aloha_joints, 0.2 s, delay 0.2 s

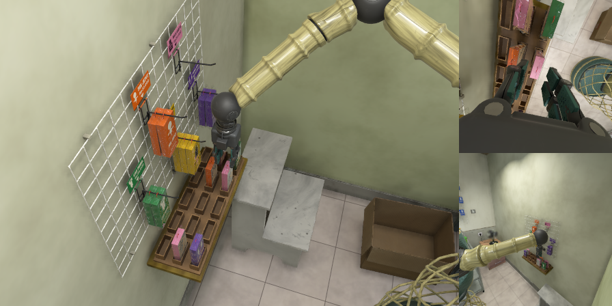R joints 110 43 42 86 109 58 -45, 827 -376 187, 1 0 -100, -97 23 -1, 38. Torso joints 781. Base. Camera 740 496 1301, 5 -62 -78, -100 -8 0
[1.924, 0.753, 0.728, 1.503, 1.911, 1.013, -0.791, 0.34, 0.781, 0.000, 0.000, 0.000]

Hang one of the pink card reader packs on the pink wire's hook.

[1.881, 0.745, 0.723, 1.492, 1.898, 0.977, -0.787, 0.00, 0.781, 0.000, 0.000, 0.000]
